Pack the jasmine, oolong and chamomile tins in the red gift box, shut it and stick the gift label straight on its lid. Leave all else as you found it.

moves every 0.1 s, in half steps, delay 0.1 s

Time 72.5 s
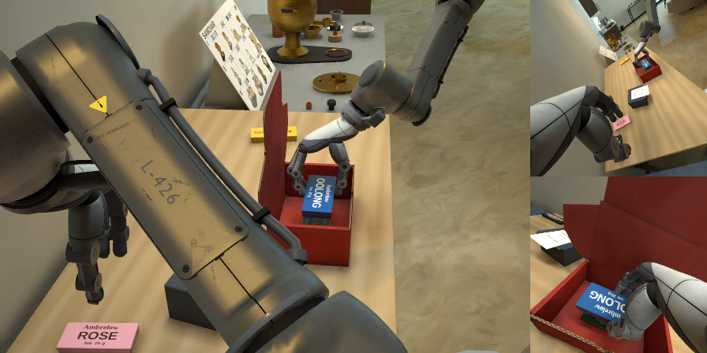C531 R520656498495597478402500519051t513516634i525582635m507583635r489583631e606561552 L457591366500600500503500400051t513483634i525416635m506415635r489415631e523568295

R498544502500502500500t500518497e484536494
R500528500t500518497e488522496
R500512500t500518497e488512496
R502502498t500518497
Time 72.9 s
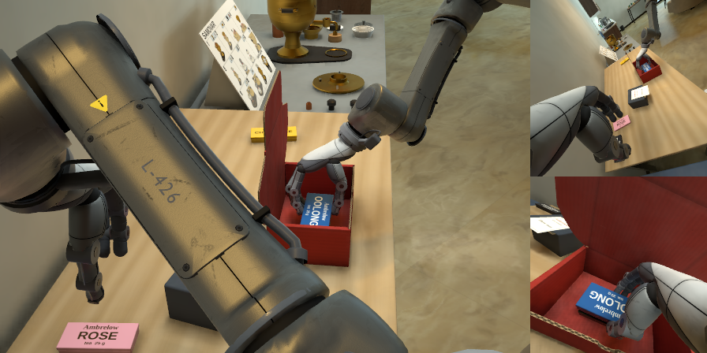C531 R519667499495597478402500521051t513516634i525582635m507583635r489583631e605569551 L457591366500600500503500400051t513483634i525416635m506415635r489415631e523568295

Rt500518497
Rt500518497
Rt500518497
R502500498t500514499i499491499m500497500r500498500
Rt500505500i500497500m500499500r500499500
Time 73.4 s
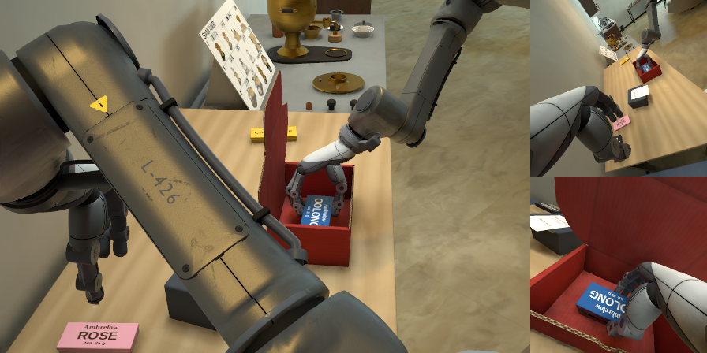C531 R519667499495597478402500521051t513516634i525582635m507583635r489583631e604569551 L457591366500600500503500400051t513483634i525416635m506415635r489415631e523568295

Rt500499500i500501500m500501500r500501500
hold
Ri500501500m500501500r500501500
Rt500499500i500501500m500501500r500501500
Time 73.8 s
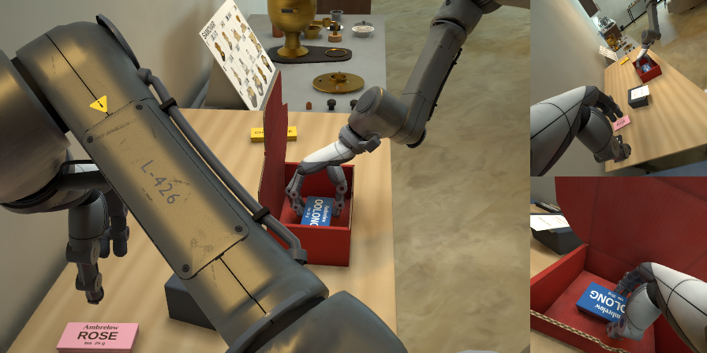C531 R519667499495597478402500521054t513514634i525584635m507585635r489584632e604570550 L457591366500600500503500400051t513483634i525416635m506415635r489415631e523568295

Rt500498500i500503500m500503500r500503500
Rt499494500i500507500m500507500r500508500
Rt499496500r500507500
Rt500498500
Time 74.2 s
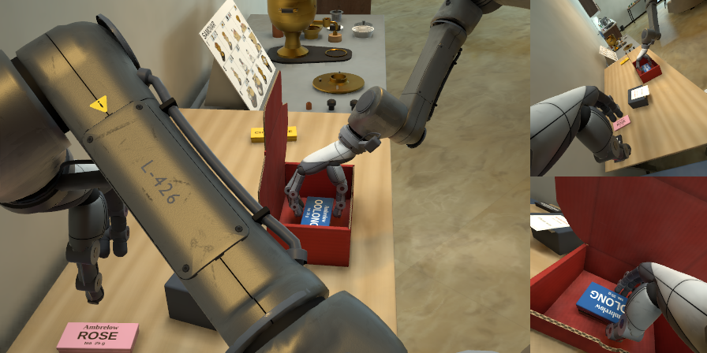C531 R519667499495597478402500521060t512511634i525588635m507588636r489588632e604570551 L457591366500600500503500400051t513483634i525416635m506415635r489415631e523568295

Rt500501500
R502496498502500500500
R500490496506500500500
R498472488518496497500
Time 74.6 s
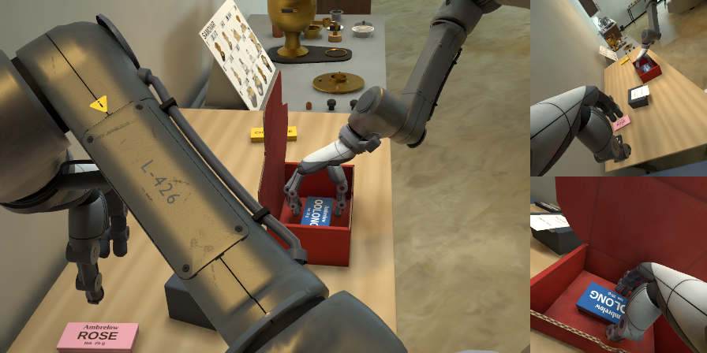C531 R519667499495598479402500521065t512510634i525591635m507592635r489592632e604569550 L457591366500600500503500400051t513483634i525416635m506415635r489415631e523568295

R501452482530492493500
R510428486530492493500
R520414499522496495500
R529418521512498498500
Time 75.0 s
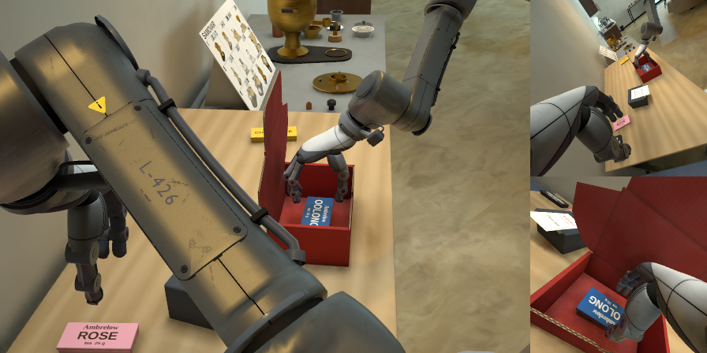C531 R520655497499600497401500516065t512510634i525591635m507592635r489592632e600562550 L457591366500600500503500400051t513483634i525416635m506415635r489415631e523568295

R535430541
R531452547
R523474541
R511490522
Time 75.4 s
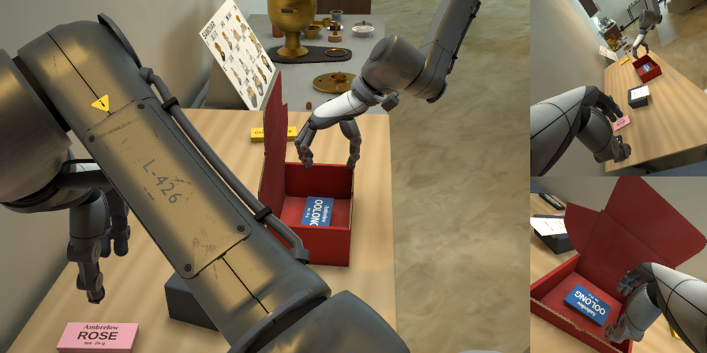C531 R526643506499600500401499516065t512510634i525591635m507592635r489592632e610550552 L457591366500600500503500400051t513483634i525416635m506415635r489415631e523568295

R504496506
hold
hold
R505498516500506500500t500499500i500502500m500501500r500501500
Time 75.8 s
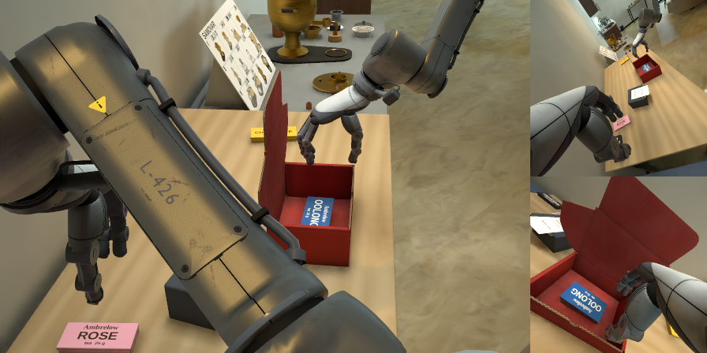C531 R527642508500600500401500516065t512510634i525591635m507592635r489592632e613548552 L457591366500600500503500400051t513483634i525416635m506415635r489415631e523568295

R509500540500516500500t499495500i500505500m500505500r500505500
R514502570500526500500t499492500i500508500m500508500r500508500e520482501
R517502595500536500500t498490500i500510500m500510500r500510500
R519502609500542500500t498489500i500511500m500511500r500511500
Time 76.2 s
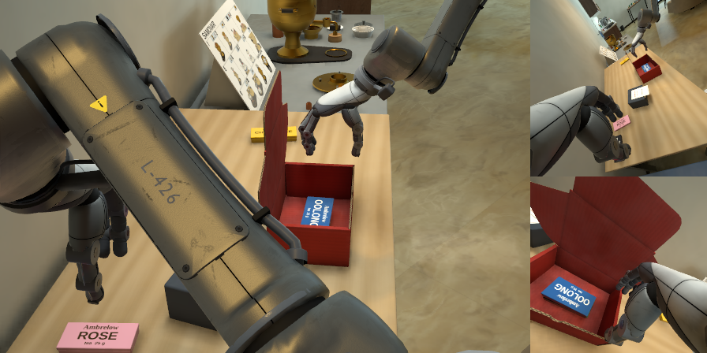C531 R529642519500600500405500530078t511504634i525598636m507598636r489599632e616545552 L457591366500600500503500400051t513483634i525416635m506415635r489415631e523568295

R518504617500544500500t498489500i499507501m499511500r500511500
R514504619502546500500t499491499i499506500m499509500r500509499
R508508614502546500500i500505499
R493510608502546500500r500502500
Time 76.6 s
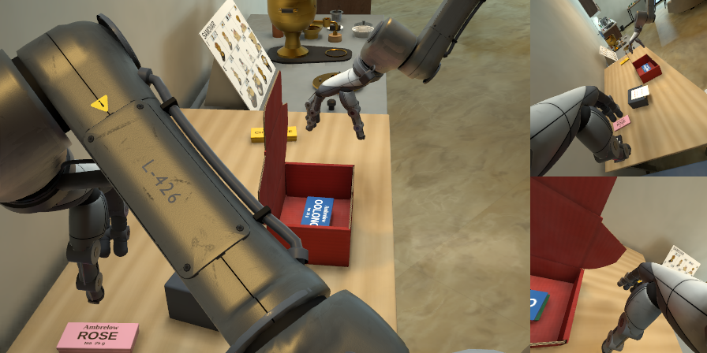C531 R532644545500600499420500560103t509491633i524609636m506611636r489612631e622542552 L457591366500600500503500400051t513483634i525416635m506415635r489415631e523568295

R477512603502546500500e460518501
R467514599502544500500
R459516597502544500500
R445520592502546500500
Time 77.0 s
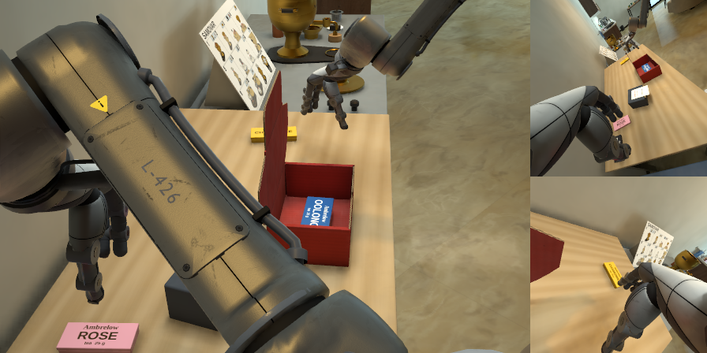C531 R527647565500600499441501581104t509490633i525611635m506612636r489613632e616545552 L457591366500600500503500400051t513483634i525416635m506415635r489415631e523568295

R431522586502546500500
R421526580504544498500
R418526575504544498500e375566464
R422524568504540500500
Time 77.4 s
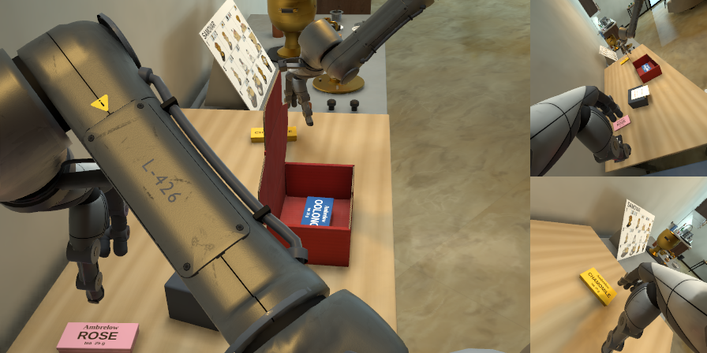C531 R511653587501600498476502597104t509490633i525611635m506612636r489613632e598556550 L457591366500600500503500400051t513483634i525416635m506415635r489415631e523568295

R432518556504534500500
R453512539504524500500
R469506523504516500500
R486502510
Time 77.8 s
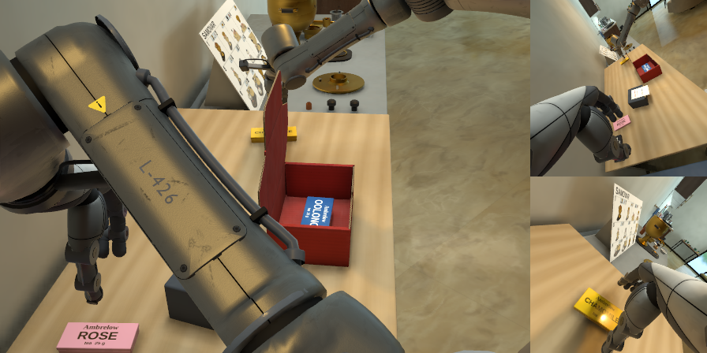C531 R499657598501600498497502600104t509490633i525611635m506612636r489613632e577569540 L457591366500600500503500400051t513483634i525416635m506415635r489415631e523568294

hold
hold
hold
hold
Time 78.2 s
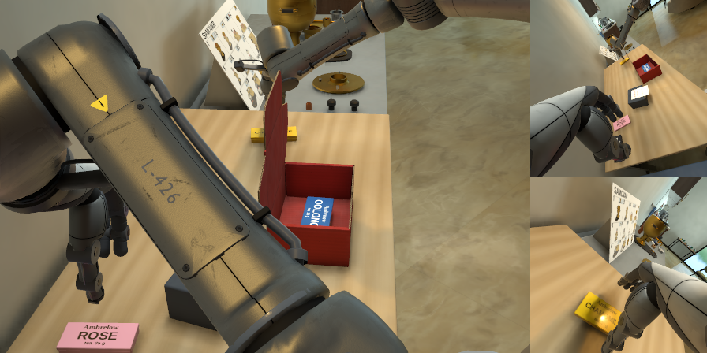C531 R497658600500600499500501600104t509490633i525611635m506612636r489613632e573572537 L457591366500600500503500400051t513483634i525416635m506415635r489415631e523568294

hold
R502496494
R502494494
hold
hold
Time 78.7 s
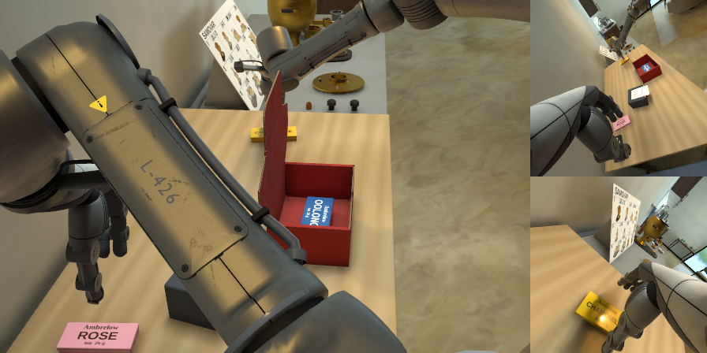C531 R497658599501600500500500600104t509490633i525611635m506612636r489613632e573572537 L457591366500600500503500400051t513483634i525416635m506415635r489415631e523568294

hold
R502512496500500502500t501506501i500499500m500497500r500497500
R500528494t501509501i500495500m500494500r500493500
R500548494t502511501i500492500m500491500r500490500
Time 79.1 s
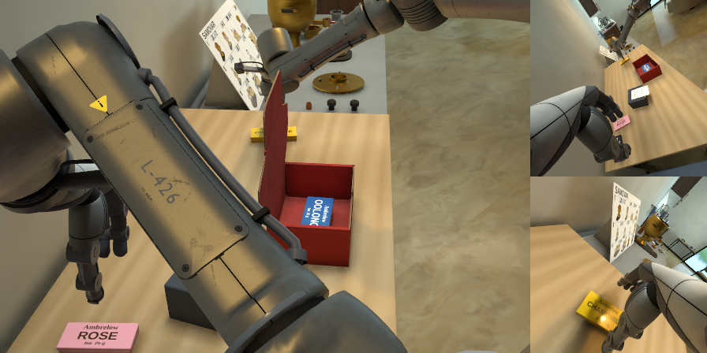C531 R497660599500600500500500600100t509493634i525608636m506611636r489611632e573573537 L457591366500600500503500400051t513483634i525416635m506415635r489415631e523568294

R500560494t502510500i500495499m500490500r500490500
R500550494t502510500m500489500r500490500
R502532496502502500500t502509500i500496499m500489500r500490500
R504514496t502510500i500493500m501489500r500489500
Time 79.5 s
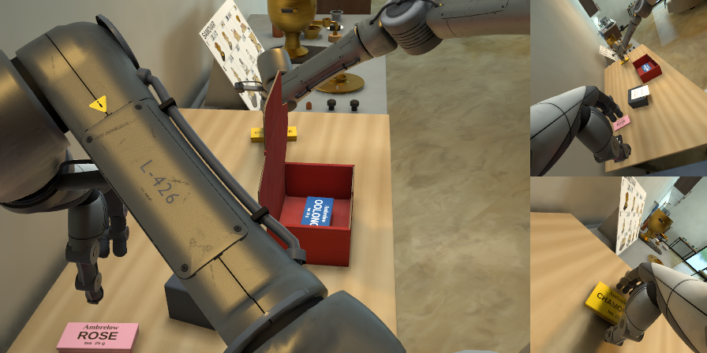C531 R496672599500600499500501600076t511507634i525600636m506597636r489598632e569582532 L457591366500600500503500400051t513483634i525416635m506415635r489415631e523568294

Rt502510500i500490500m501489500r500489500
R504496496t502509500i500490500m500489500r500489500
Rt501509500i500491500m500489500r500489500
Rt500497500i500491500m500500499r500497500
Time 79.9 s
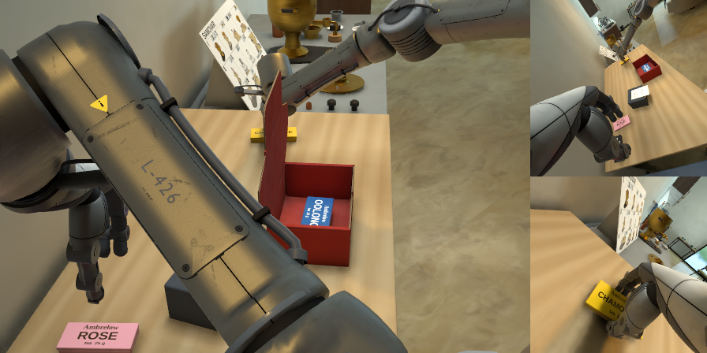C531 R497673599500600500501500600054t513516634i524588636m507585636r489585632e568585530 L457591366500600500503500400051t513483634i525416635m506415635r489415631e523568294

Ri500490499r500502500
Rm500502499
Rt501509499i500499499m500496500r500498499
R506494496t502518498i500498499m500493499r500498499
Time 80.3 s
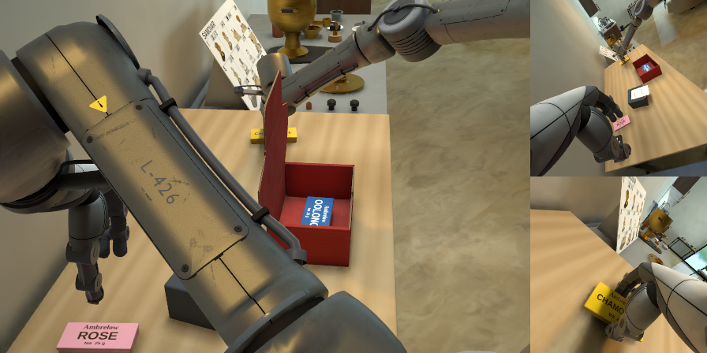C531 R496673599500600500501500600055t512512634i525581635m507585635r489585632e568585530 L457591366500600500503500400051t513483634i525416635m506415635r489415631e523568294

Rt502522497i499494499m500492499r500497499
Rt501518498i499491499r500498500
Rt501518498i499490499m500493499
Rt501518498
Rt501518498
R504490496t501518497r500497500
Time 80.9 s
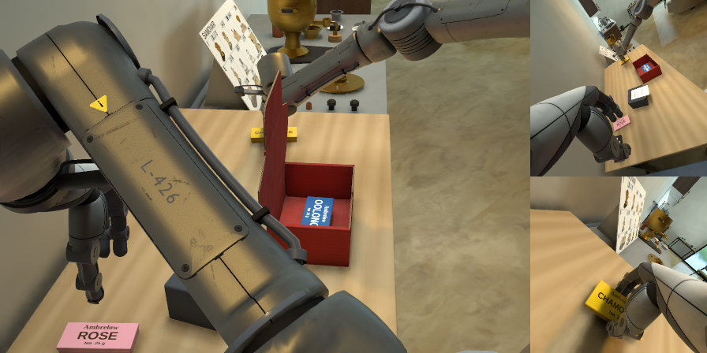C531 R497673599500600500501500600051t513516634i525582635m507583635r489584631e568585530 L457591366500600500503500400051t513483634i525416635m506415635r489415631e523568294

R504478496t501518497
R506460492500498502500t501518497e513460522
R512440484500492502500t501518498
R523430471500484500500t501518498
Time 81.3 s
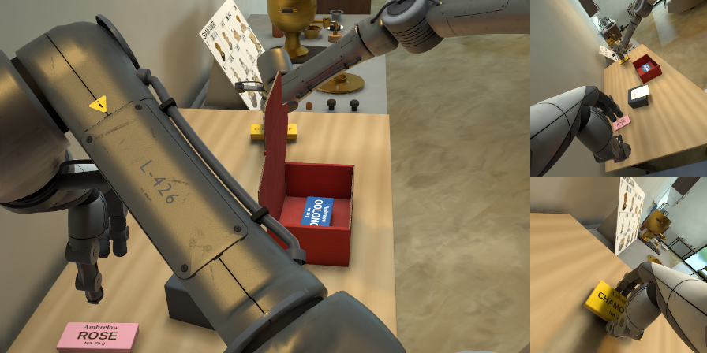C531 R497669598499600500500500600051t513516634i525582635m507583635r489583632e570580534 L457591366500600500503500400051t513483634i525416635m506415635r489415631e523568294

R533428453500476500500t501518498
R544432437498466500500t501519497
R552436424498458500500t501519497
R557438416498454500500t501519497
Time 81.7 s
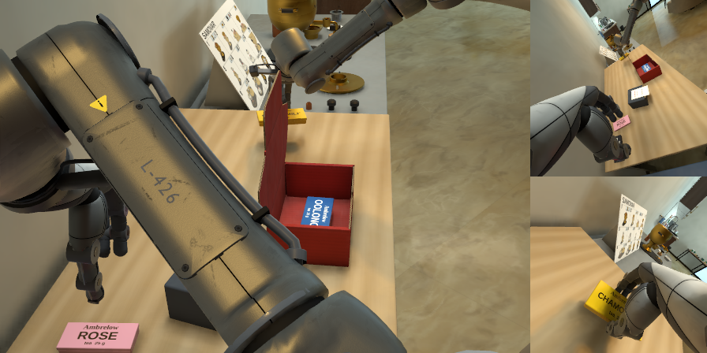C531 R503655589499600501483499599051t513515634i525582635m507583635r489583632e587562546 L457591366500600500503500400051t513483634i525416635m506415635r489415631e523568294

R559440412496450498500t501518497
R559442408496448498500t501518497e586438515
R561444408498448500500t501518497e580438506
R557448408498450500500t501519497e576452502
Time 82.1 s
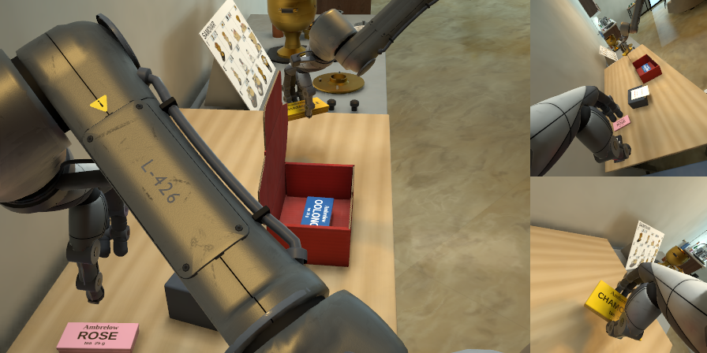C531 R514644574500600501453499588050t513515634i525582635m507583635r489583632e607548551 L457591366500600500503500400051t513483634i525416635m506415635r489415631e523568295

R547456407496454498500t501519497e560462498
R537468405498456498500t501518497
R527478401498460500500t501518497
R519488399498462500500t501518497
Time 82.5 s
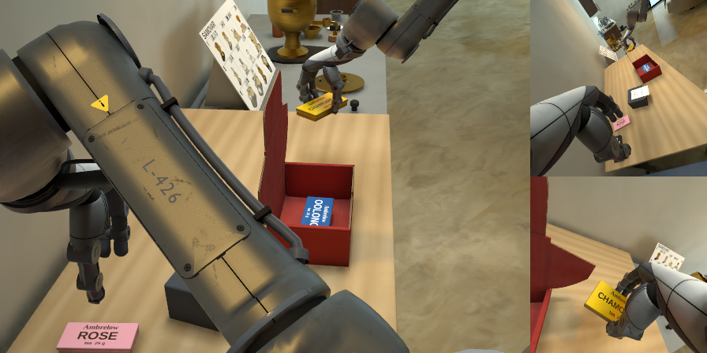C531 R525634552499600501423499564050t513516634i525582635m507583635r489583632e622538551 L457591366500600500503500400051t513483634i525416635m506415635r489415631e523568295

R513496396498464498500t501519497
R505506394498466498500t501519497
R491518392498470500500t501518497
R483528391498474500500t501518497m499493498
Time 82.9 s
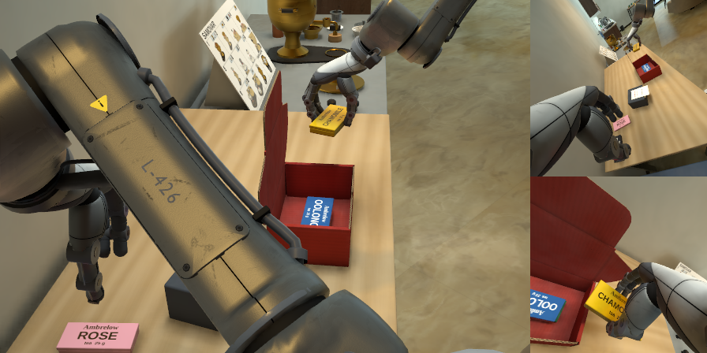C531 R528633530500600500409500541050t513516634i525582635m507583635r489583632e623538551 L457591366500600500503500400051t513483634i525416635m506415635r489415631e523568295

R479534391498476500500t501518497
R479534399498478500500t501519497e428546498
R481528409500480500500t501519498i500492499e428538494
R486520428500484500500t501518498r500497499
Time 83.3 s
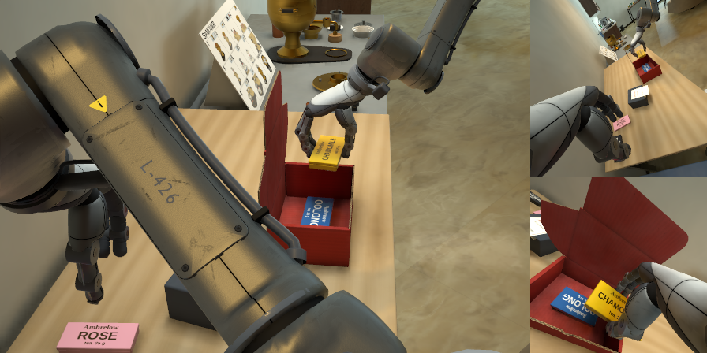C531 R524640507500600499403500524050t513515634i525582635m506582635r489583632e610548552 L457591366500600500503500400051t513483634i525416635m506415635r489415631e523568295

R492514450500490500500t501518498
R497508472t501519497i499492499
Rt501519497r500498500
R502498498t501519497
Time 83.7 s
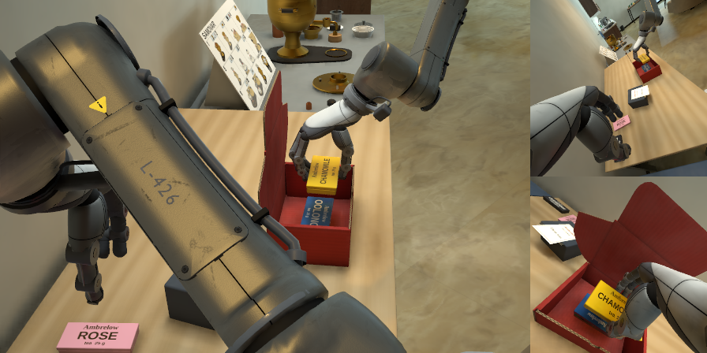C531 R521644496500600500401500516050t513515634i525582635m506582635r488583631e601553550 L457591366500600500503500400051t513483634i525416635m506415635r489415631e523568295

Rt501519497
Rt501519497
Rt501519498
Rt501518498
R500500500t501518497
R500500502t501519497
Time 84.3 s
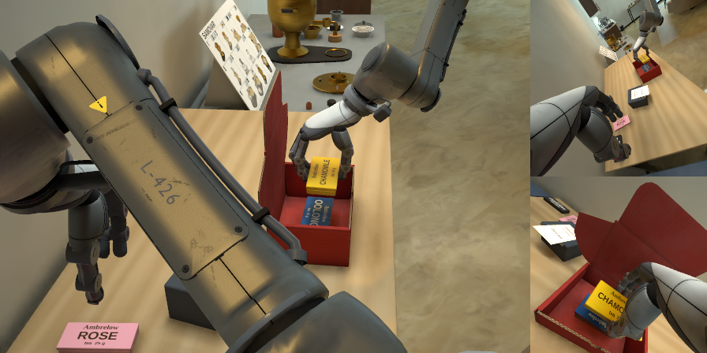C531 R521644496500600500401500516051t513515634i525582635m506582635r488583631e601553550 L457591366500600500503500400051t513483634i525416635m506415635r489415631e523568295

Rt501519497
Rt501518497
Rt500518497
R502498498t500518497
R500508498t500519497
R498522498t500519497m501493498
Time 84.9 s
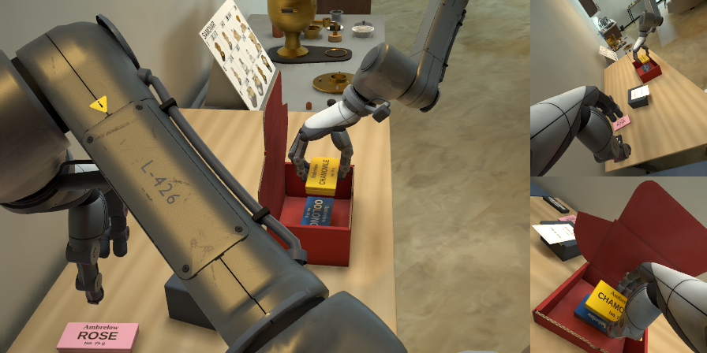C531 R521644496500600500401500516050t513515634i524582635m506582635r488583631e601553550 L457591366500600500503500400051t513483634i525416635m506415635r489415631e523568295

R494544500500498500500t500519497
R492562500t500519497
R492564500t500519497
R494554500500500502500t500519497
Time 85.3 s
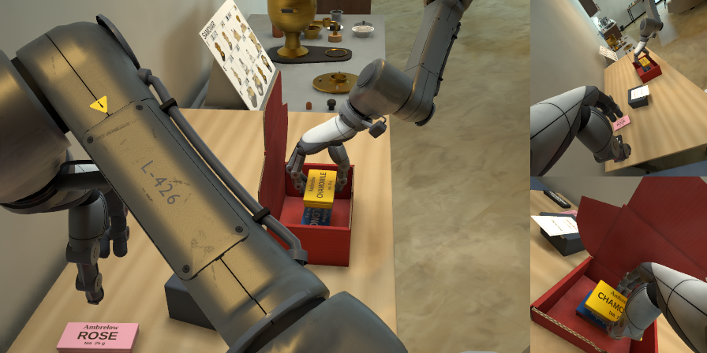C531 R520654496501600500401501515050t513515634i525582635m507582635r488583631e598560550 L457591366500600500503500400051t513483634i525416635m506415635r489415631e523568295

R498536500t500519497e486528494
R500518498t500519497e488512496
R502506498t500518497
Rt500518497
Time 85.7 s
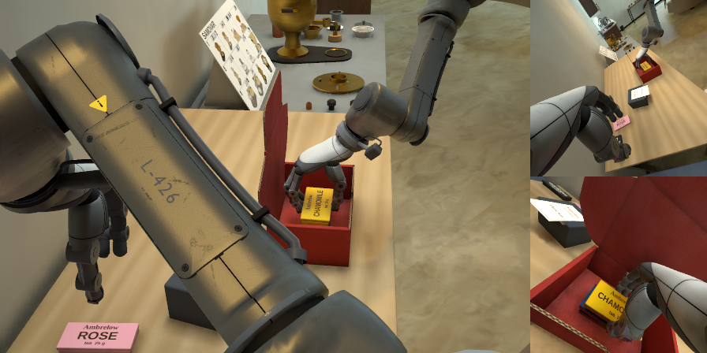C531 R518662496500600500401500515050t513515634i525582635m507582635r488583631e595566548 L457591366500600500503500400051t513483634i525416635m506415635r489415631e523568295

Rt500519497
Rt500519498
Rt500515498i500493499m499495499
Rt500506500i500498500m500498500r500499500
Rt500500499i500501500m501500500r500501500
Rt500499500m500501500
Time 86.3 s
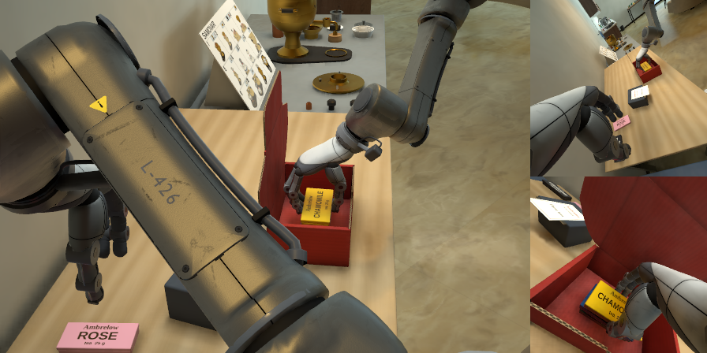C531 R518663496500600500401500515051t513515634i525582635m507583635r488583631e595566548 L457591366500600500503500400051t513483634i525416635m506415635r489415631e523568295

Ri500501500m500501500r500501500
Rt500499500i500501500m500501500r500501500
Rt500498500i500503500m500503500r500503500
Rt499495500i500507500m500507500r500507500
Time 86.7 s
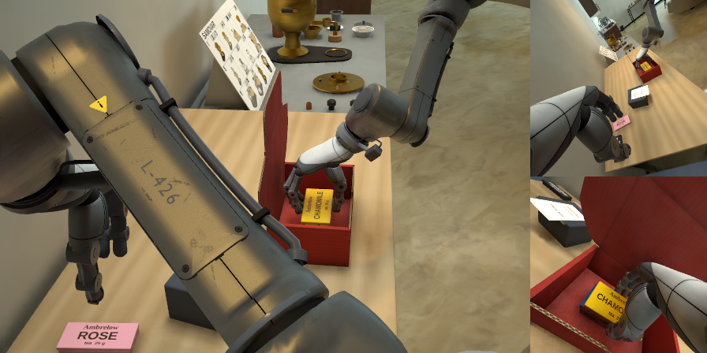C531 R518663496500600500401500515055t512513634i525584636m507584635r488584631e596566548 L457591366500600500503500400051t513483634i525416635m506415635r489415631e523568295

Rt499496500i500507500r500507500
Rt500499500
Rm499502500
hold
R502496498
R504480498
